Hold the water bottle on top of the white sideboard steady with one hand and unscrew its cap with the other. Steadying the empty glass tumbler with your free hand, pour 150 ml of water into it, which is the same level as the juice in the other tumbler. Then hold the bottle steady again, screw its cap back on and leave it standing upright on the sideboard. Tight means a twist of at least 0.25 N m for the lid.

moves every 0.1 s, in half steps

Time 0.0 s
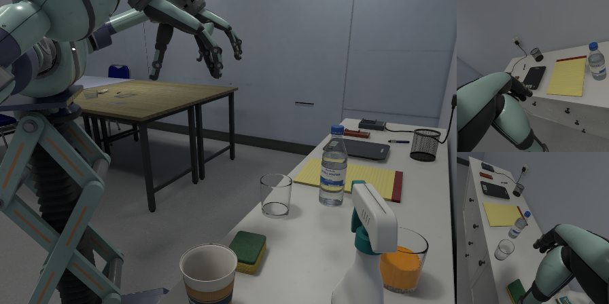C520 R480518414500600499597500523096t515488623i521606624m504606625r487607622e419510344 L494517503500600500403500475096t515512623i521394624m504394625r487393622e434477572

R490502493e484460493 L496498500
Re480456493
Ri501500500r500489501
Ri502500500m501500500r500458494
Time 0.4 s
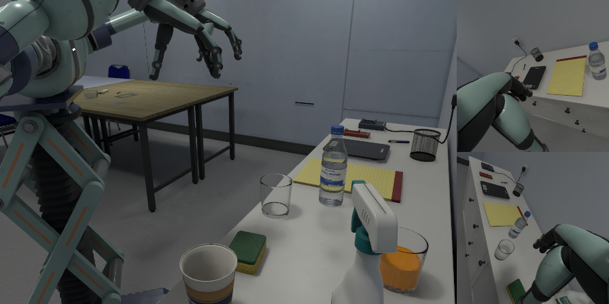C520 R479518415500600499597500523096t515488623i522605624m504606625r487600622e419509344 L494517503500600500403500475096t515512623i521394624m504394625r487393622e434477572

Rm502500500r502436467
Ri502500500m502500500r503448447
Rr502476456
Rr501496478 L496500500
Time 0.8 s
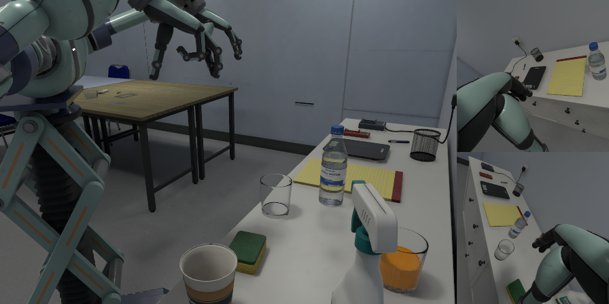C520 R479518415500600499597500523096t515488623i524605624m506606625r490540572e419509344 L494517503500600500403500475096t515512623i521394624m504394625r487393622e434477572

Rr500499493
Rr500500495
Rr500501496
R492502495504500500500
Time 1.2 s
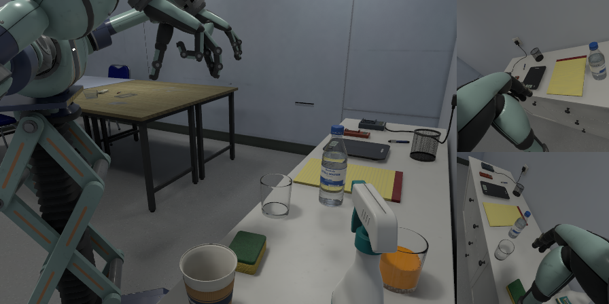C520 R479518415500600500597500523096t515488623i524605624m506606625r490540566e419509344 L494517503500600500403500475096t515512623i521394624m504394625r487393622e434477572

R492502499510500503500
R494504506516502505500
R495504510522504508500
R497502516527504510500
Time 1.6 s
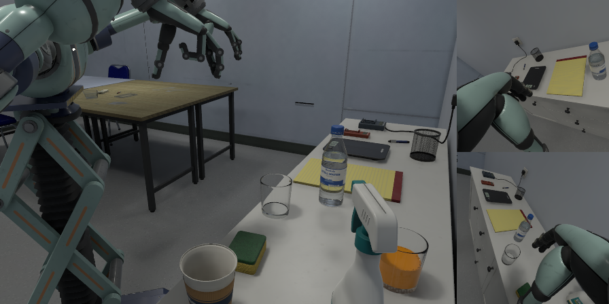C520 R480518418496599512598502521096t515488623i524605624m506606625r490540566e420512344 L494517503500600500403500475096t515512623i521394624m504394625r487393622e434477572

R496498522533504512500
R498496526539506515500
R502492532545510519500e506498502
R505486536551510522500
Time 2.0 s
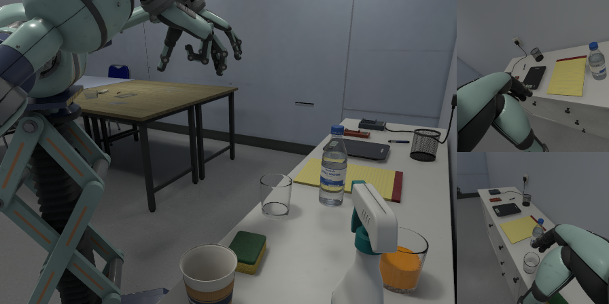C520 R482516427485590541598508517096t515488623i524605624m506606625r490540566e421516345 L494517503500600500403500475096t515512623i521394624m504394625r487393622e434477572

R509476539554512526500
R513470541560512530500e518508507
R517460541564514533500e518502507
R523452538569514537500e518494507
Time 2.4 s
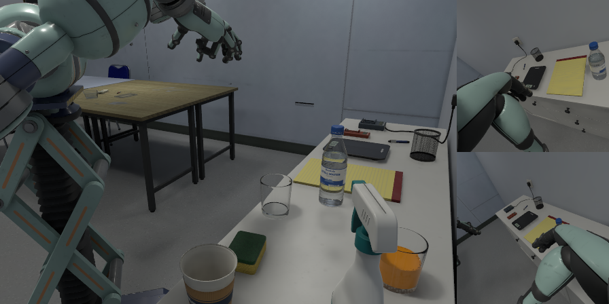C520 R486507438473560575596524515096t515488623i524605624m506606625r490540566e422516346 L494517503500600500403500475096t515512623i521394624m504394625r487393622e434477572

R531440536573516543500e527500512
R542432533577516548500e548532526
R552424532578516554500e569554539
R566422527580514560500e577552546
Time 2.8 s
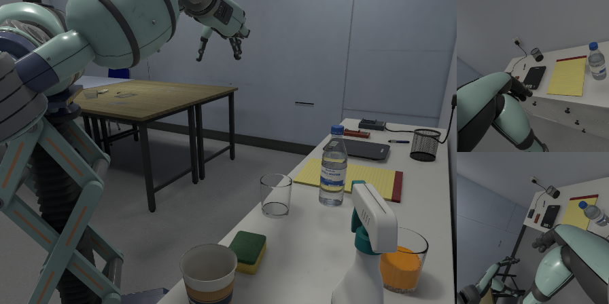C520 R497490446472501596584549524096t515488623i524605624m506606625r490540566e426516348 L494517503500600500403500475096t515512623i521394624m504394625r487393622e434477572

R577422520579512566500e577546550
R587426512579510570500e578534554
R598432505579510574500e576524556
R610440500578508580500e574516558
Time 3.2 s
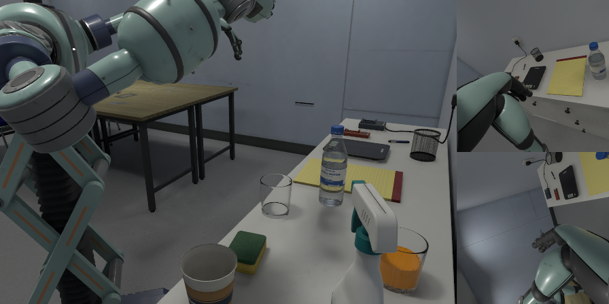C520 R518473448496440580556565551096t515488623i524605624m506606625r490540566e438521355 L494517503500600500403500475096t515512623i521394624m504394625r487393622e434477572

R622452499576508584500e578506564
R631464498576506586500e575494566
R628476499574506586500e573486568
R620486499568506581500e565478565
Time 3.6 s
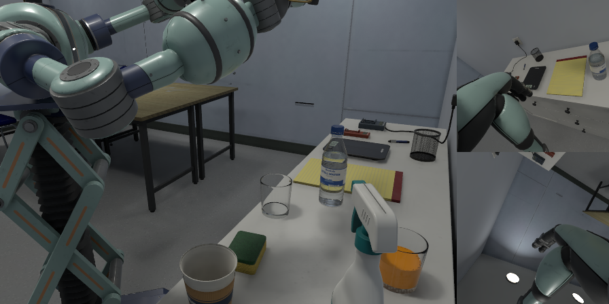C520 R547466446544419539521552583096t515488623i524605624m506606625r490540566e450519365 L494517503500600500403500475096t515512623i521394624m504394625r487393622e434477572

R607490496563506575500e561474565
R593490493559506569500e552470560
R577494492556506562500e546464556
R563492491552506556500
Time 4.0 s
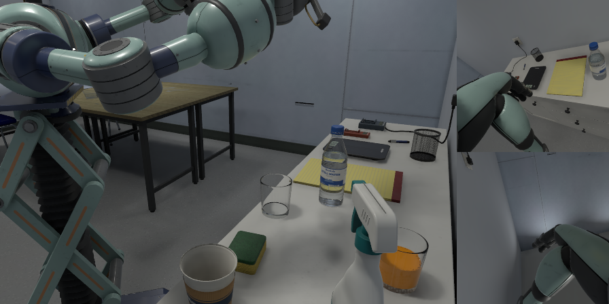C520 R568466443580440506507520598096t515488623i524605624m506606625r490540566e458513374 L494517503500600500403500475096t515512623i521394624m504394625r487393622e434477572

R549492490544506551500
R537496493541506547500
R525494494539504545500e523466538
R516498499537502545500e525468540
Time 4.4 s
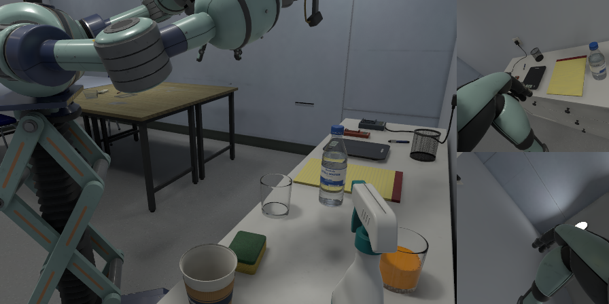C520 R577466441595471489509493599096t515488623i524605624m506606625r490540566e462506378 L494517503500600500403500475096t515512623i521394624m504394625r487393622e434477572

R512502505535500545500e521464538
R507508511533498547500e519464538
R503520518534498553500e519462540
R502536526538500563500e521462548
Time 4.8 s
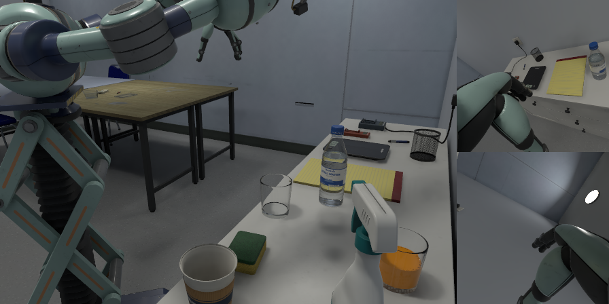C520 R579470443599504487514475596096t515488623i524605624m506606625r490540566e463499382 L494517503500600500403500475096t515512623i521394624m504394625r487393622e434477572

R502552534545504575500e526456560
R499570536546512584500e529460572
R496572532542522579500e528468578
R492568523537528569500e528478578
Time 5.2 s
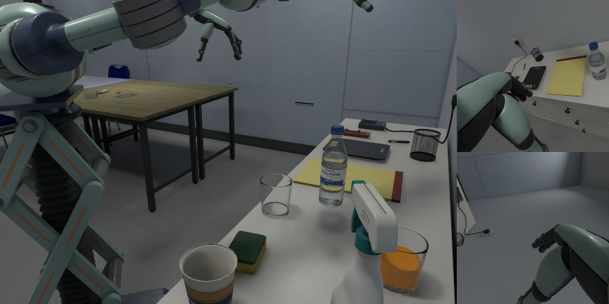C520 R580487450576564488545461580096t515488623i524605624m506606625r490540566e467491390 L494517503500600500403500475096t515512623i521394624m504394625r487393622e434477572

R491560513534534559500e527486576
R487554507530538550500e527490574
R486550505527540546500e523492576
R486542501523540540500e519492574
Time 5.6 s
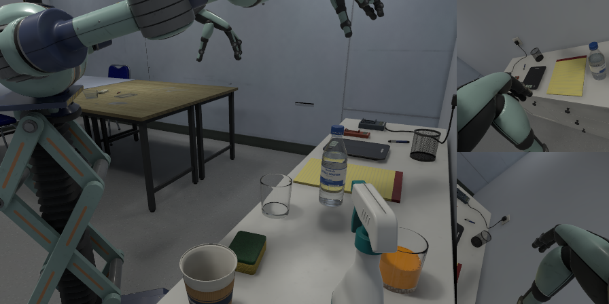C520 R577499451544589488577469555096t515488623i524605624m506606625r490540566e469487399 L494517503500600500403500475096t515512623i521394624m504394625r487393622e434477572

R484534499522542534500
R484530499520542530500
R482526497518542527500
R480522495514542523500
